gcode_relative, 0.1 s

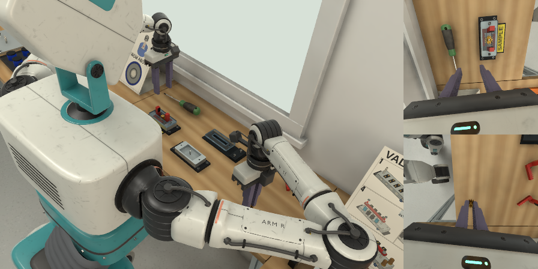R 349 -264 75, 0 0 -100, 97 -25 0, 12. L 567 294 94, 0 0 -100, -100 4 0, 52. Base. Camera -212 -504 844, 60 45 -66, 64 -77 6

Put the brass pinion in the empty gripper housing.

T1 G91 G1 X6.3 Y24.1 Z2.6 A0.0 B0.0 C0.7 S0.3
